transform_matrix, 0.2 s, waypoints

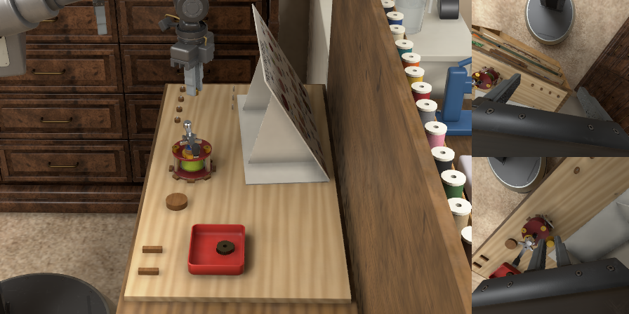R 493 -158 1061, 0 0 -100, 67 74 0, 18. L 307 77 1149, 0 0 -100, 0 100 0, 110. Base. Camera 243 -1721 1912, 18 82 -55, 98 -22 -1
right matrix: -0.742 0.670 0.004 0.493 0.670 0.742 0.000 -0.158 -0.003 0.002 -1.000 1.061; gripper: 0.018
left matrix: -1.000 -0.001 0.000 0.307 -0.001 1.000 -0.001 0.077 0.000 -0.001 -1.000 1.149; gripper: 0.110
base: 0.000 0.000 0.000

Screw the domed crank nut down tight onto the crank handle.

right matrix: -0.720 0.694 0.001 0.474 0.694 0.720 -0.001 -0.212 -0.001 0.000 -1.000 1.058; gripper: 0.010
left matrix: -1.000 -0.001 0.000 0.308 -0.001 1.000 0.000 0.077 0.000 0.000 -1.000 1.149
